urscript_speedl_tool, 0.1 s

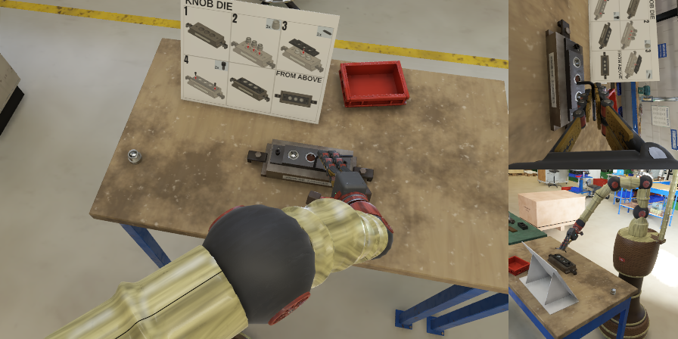R 157 845 482, -14 47 87, 11 -87 49, 6. Base. Camera 968, -2 88 47, 100 2 0

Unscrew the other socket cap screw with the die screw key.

speedl(in_tool([-0.123, 0.022, 0.012, -0.66, 0.28, -0.31]), a=5)
rq_move(247)
set_base([0.000, 0.000, 0.00])
